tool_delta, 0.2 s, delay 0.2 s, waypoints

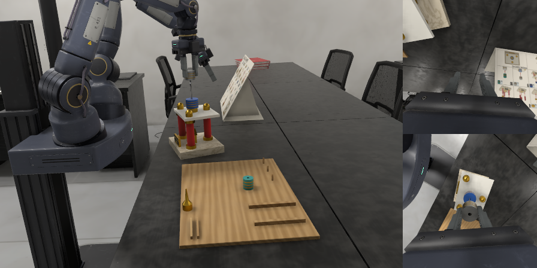R -51 195 1310, 0 100 0, 79 0 61, 34. L 35 247 1521, 44 90 2, -5 0 100, 46. Base. Camera 483, -2 31 95, 100 6 0

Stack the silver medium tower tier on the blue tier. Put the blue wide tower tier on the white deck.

R499499511501500500493 L500500500 B500500500
